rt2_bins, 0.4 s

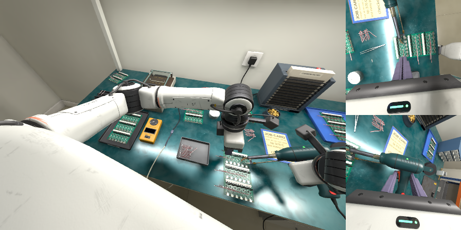R 447 -295 119, 51 -40 -76, 33 -72 61, 44. L 418 -63 61, 4 -23 -97, -97 -22 1, 1. Base. Head 27 50. Camera 139 34 518, 57 29 -76, 45 -89 0

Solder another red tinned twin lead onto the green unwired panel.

0 128 128 128 128 128 128 179 131 104 109 127 127 126 250 128 128 128 128 128
